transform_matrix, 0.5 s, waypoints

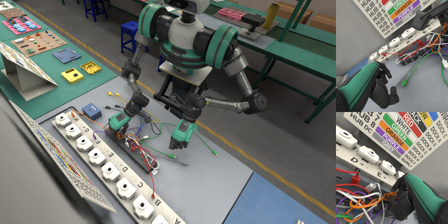R 559 -31 51, 16 -13 -98, 93 -32 20, 0, tips 15 35 106, 19 54 111, 6 45 62, -10 43 56, -22 42 50. L 454 238 98, 0 1 -100, -100 -6 -1, 14, tips 17 -26 107, 17 -67 108, 6 -43 75, -10 -40 67, -21 -39 59. Base. Camera 860 415 796, -58 -34 -74, -56 83 6
right matrix: 0.338 0.927 0.165 0.559 0.939 -0.319 -0.129 -0.031 -0.067 0.198 -0.978 0.051; gripper: 0.000; thumb: 0.015 0.035 0.106; index: 0.019 0.054 0.111; middle: 0.006 0.045 0.062; ring: -0.010 0.043 0.056; little: -0.022 0.042 0.050
left matrix: 0.055 -0.998 0.005 0.454 -0.998 -0.055 0.009 0.238 -0.008 -0.005 -1.000 0.098; gripper: 0.014; thumb: 0.017 -0.026 0.107; index: 0.017 -0.067 0.108; middle: 0.006 -0.043 0.075; ring: -0.010 -0.040 0.067; little: -0.021 -0.039 0.059
base: 0.000 0.000 0.000

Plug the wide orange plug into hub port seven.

right matrix: 0.337 0.927 0.165 0.558 0.939 -0.319 -0.128 -0.030 -0.066 0.198 -0.978 0.060; gripper: 0.001; thumb: 0.020 0.056 0.092; index: 0.024 0.030 0.090; little: -0.021 0.041 0.051
left matrix: 0.055 -0.998 0.003 0.455 -0.998 -0.055 0.009 0.238 -0.009 -0.004 -1.000 0.098; thumb: 0.017 -0.027 0.107
